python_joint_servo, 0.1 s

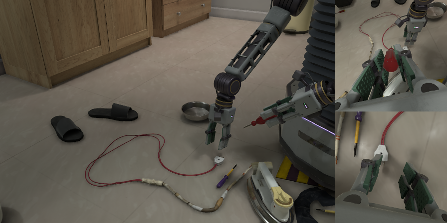R joints 6 16 -23 52 25 -42 -14, 458 -286 71, 20 7 -98, 35 -94 0, 46. L joints 19 30 -71 91 26 -22 4, 437 -65 289, 38 -66 -64, -86 -50 0, 23. Torso joints 18. Camera 1084 489 756, -41 -77 -49, -88 48 -2
right.servo_j([0.111, 0.275, -0.394, 0.916, 0.430, -0.739, -0.243])
right.gripper.move(0.046)
left.servo_j([0.335, 0.520, -1.238, 1.593, 0.455, -0.376, 0.067])
left.gripper.move(0.023)
torso.move(0.018)

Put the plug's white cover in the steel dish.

right.servo_j([0.184, 0.229, -0.447, 0.807, 0.447, -0.703, -0.353])
left.servo_j([0.335, 0.520, -1.238, 1.593, 0.455, -0.375, 0.066])
left.gripper.move(0.000)
